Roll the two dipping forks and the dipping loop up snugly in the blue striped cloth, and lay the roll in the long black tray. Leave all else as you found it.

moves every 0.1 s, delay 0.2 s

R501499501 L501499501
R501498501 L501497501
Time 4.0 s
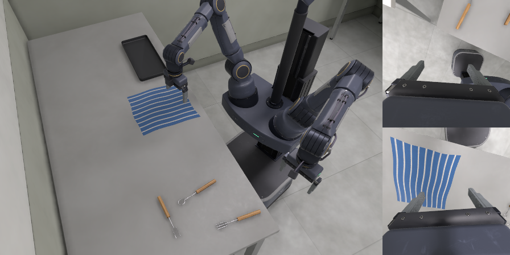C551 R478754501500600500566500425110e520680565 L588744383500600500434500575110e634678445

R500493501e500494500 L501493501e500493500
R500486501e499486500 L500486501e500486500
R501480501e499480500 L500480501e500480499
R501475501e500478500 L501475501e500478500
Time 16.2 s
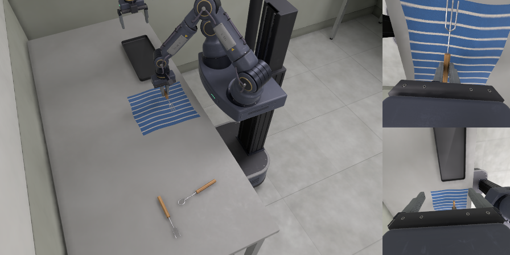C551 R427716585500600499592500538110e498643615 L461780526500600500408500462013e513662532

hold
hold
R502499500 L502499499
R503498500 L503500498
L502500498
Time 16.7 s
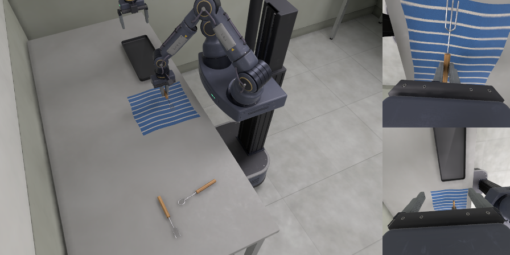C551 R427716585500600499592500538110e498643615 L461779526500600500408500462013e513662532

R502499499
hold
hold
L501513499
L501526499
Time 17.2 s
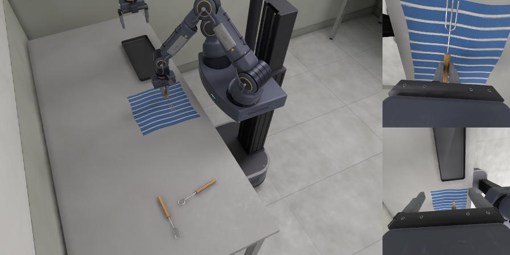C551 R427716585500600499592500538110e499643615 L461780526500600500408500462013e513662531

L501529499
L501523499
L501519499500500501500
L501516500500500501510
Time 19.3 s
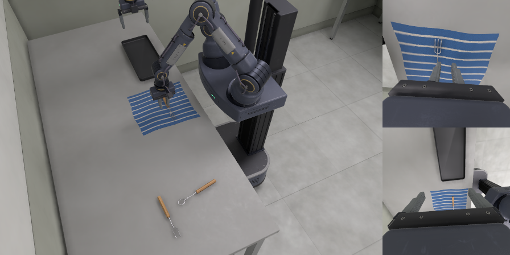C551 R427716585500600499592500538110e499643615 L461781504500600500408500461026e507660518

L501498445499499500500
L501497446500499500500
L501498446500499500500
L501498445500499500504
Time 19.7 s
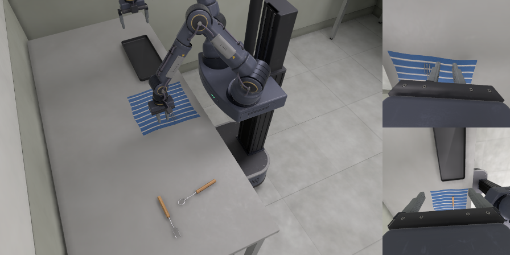C551 R427716585500600499592500538110e499643615 L461780481500600500408500460030e503659503

L502498445500499500500
L501497445
L501498446500499500500
L501498445499499500504
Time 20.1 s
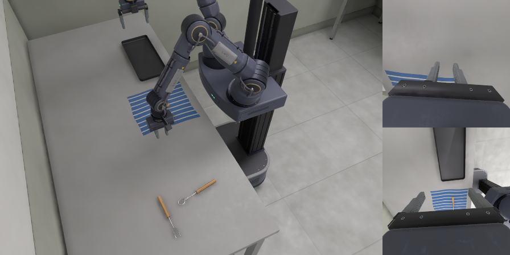C551 R427716585500600499592500538110e499643615 L461779458500600500409500458034e501660488

L501498445499499500500e496513471
L501498446500499501500e496514471
L501498445500499501500e497516469
L501498444500499500504
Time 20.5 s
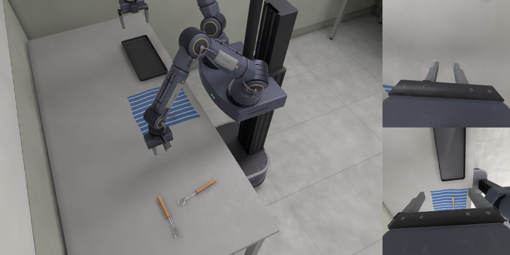C551 R427716585500600499592500538110e499643615 L460778435500600500410500457038e499664475

L501498447500499500500
L501498447
L501499450499499501500
L501504456499498500500
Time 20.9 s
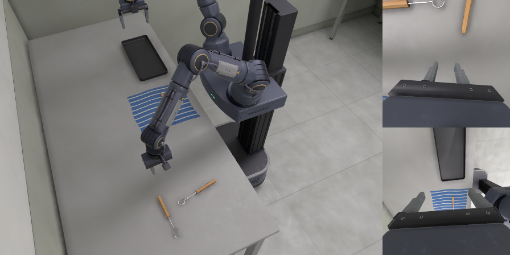C551 R427716585500600499592500538110e499643615 L460778412500600500410500456042e499671461

L501516468500499500500
L501527481500500500503
L501521492
hold
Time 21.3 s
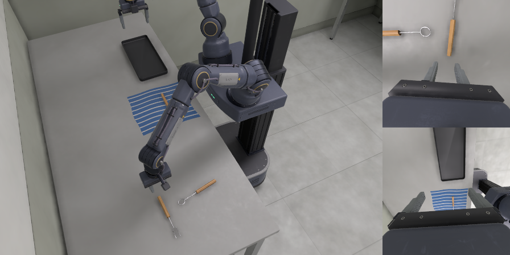C551 R427716585500600500592500538110e499643615 L460780394500600500411500454042e498682449

L501499500
hold
hold
hold
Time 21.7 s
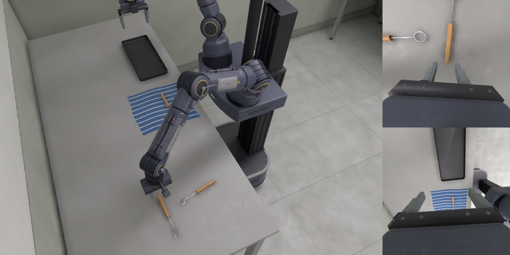C551 R427716585500600500592500538110e499643615 L460786391500600500411500455045e498686447

hold
hold
L500498501
hold
L500499501
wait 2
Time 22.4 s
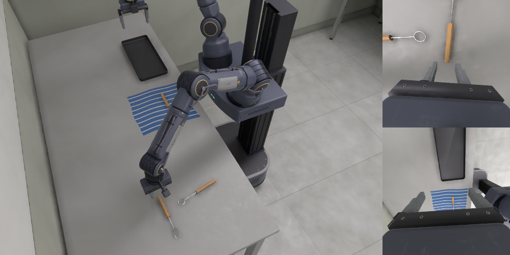C551 R427716585500600500592500538110e499643615 L460786392500600500411500455045e498686447

L501510499500500501497
L502520497500500501493
L502523498500500500500
L500517500
L501509501
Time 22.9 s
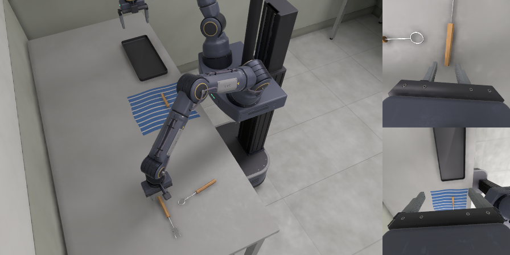C551 R427716585500600500592500538110e499643615 L460792391500600500411500455045e497689446

hold
L501499500
L501499500500500500462
hold
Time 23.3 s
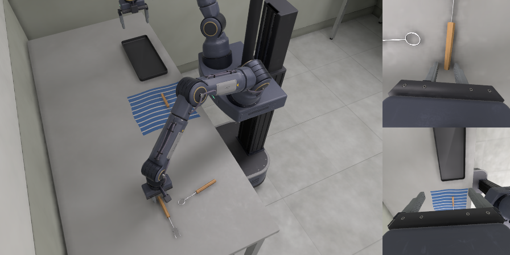C551 R427716585500600500592500538110e499643615 L460795391500600500411500455038e497692445

hold
hold
hold
hold
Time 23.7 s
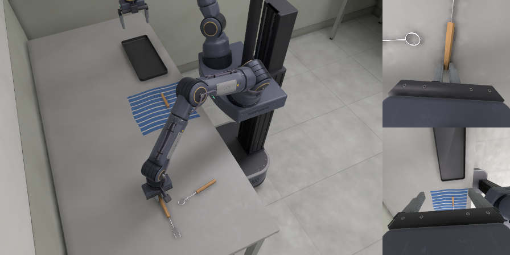C551 R427716585500600500592500538110e499643615 L460795391500600500411500455013e497692445

L501482501
L502465502
L505459508
L509467517500501500500
L514474528
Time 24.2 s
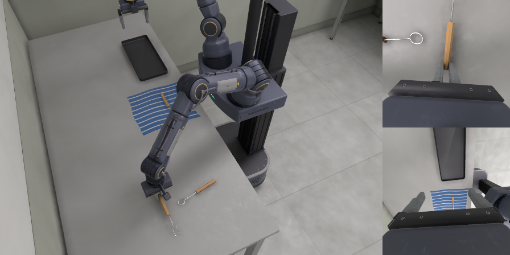C551 R427716584500600500592500538110e499643615 L461788391500600500411500455013e498687446

L519479536500502500500
L522482541500503499500
L523483544
L523484544500502499500e514469529
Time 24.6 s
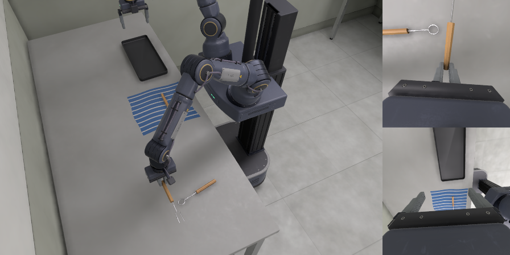C551 R427716585500600500592500538110e499643615 L466777401499600499410499456013e502672454

L523484545501502500500e517470529
L523484544501503500500
L522485541
L514490526
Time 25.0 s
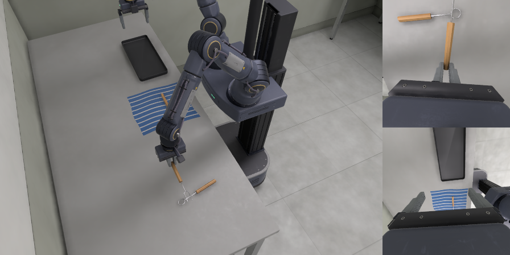C551 R427716585500600500592500538110e499643615 L475770420500600499409499459013e509657466

L506496510
hold
hold
hold
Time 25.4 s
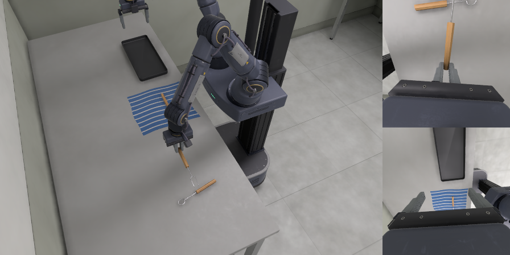C551 R427716585500600500592500538110e499643615 L481766432500600500408500461013e516650473

hold
B497497500
B490488499
B479477499
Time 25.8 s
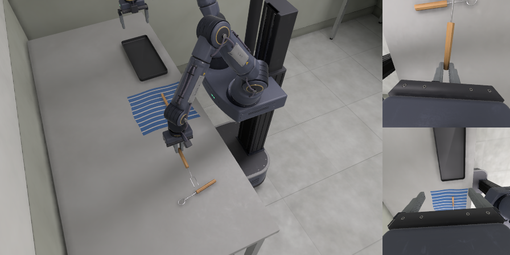C551 R427716585500600500592500538110e499643615 L481766431500600500408500461013e515650473

L502498504499501500500 B470467499
B464461499
L500499501 B462458498
B464461498
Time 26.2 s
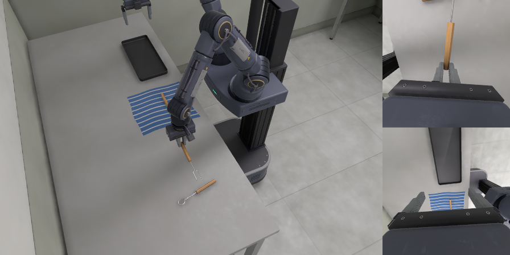C551 R431716595500600500592500538110e503643625 L485766442500600500408500462013e519650484

B472469499
B481480499
hold
hold
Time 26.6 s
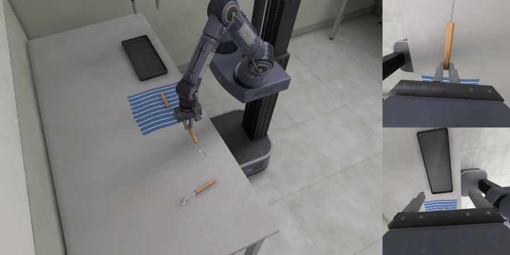C551 R439716617500600499593500538110e510643646 L492766464500600499407500462013e526650504

hold
hold
hold
hold
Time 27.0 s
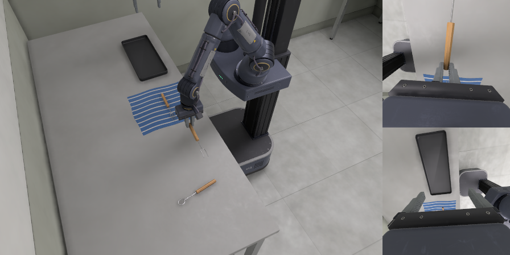C551 R440716618500600500593500538110e511643648 L492766465500600500407500462013e527650507

hold
L499500503
L492503519
L484506538
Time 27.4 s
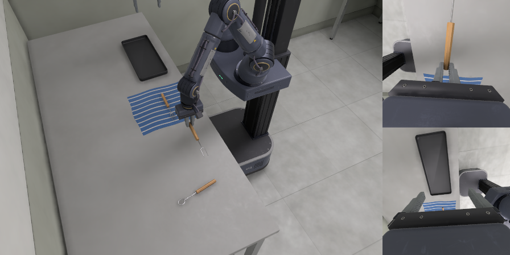C551 R440716619500600500593500537110e512643648 L492766465500600500407500463013e527650507

L480507547
L480507548
L480507547
L479507547
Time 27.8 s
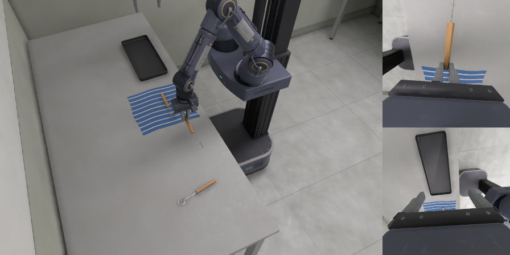C551 R440716619500600500593500537110e512643648 L487768479500600500407500463013e524651515

L480507547
L480508547
L480508547
L480507546
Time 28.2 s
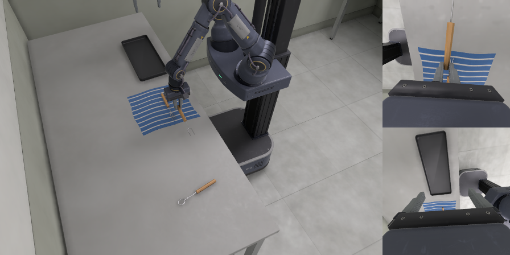C551 R440716619500600500593500537110e512643648 L479771496500600499407500462013e520653527

L480507548
L480507547
L479507548
L479507547
